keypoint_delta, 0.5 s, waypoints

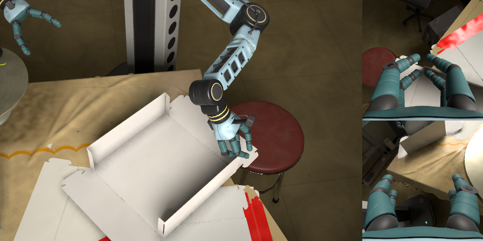R -381 948 1028, 70 52 -48, -70 39 -60, 112, tips 19 -66 131, 19 66 131, -19 66 131, -19 -66 131. L 232 1000 659, 53 81 -25, -43 0 -90, 9, tips 19 13 131, 19 -13 131, -19 -12 131, -19 11 131. Camera 1849, 5 80 60, 100 -6 0

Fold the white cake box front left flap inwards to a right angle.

R500500500500500501500500500 L499485503494499488506499512t500506500i500493500m500493500r500508501
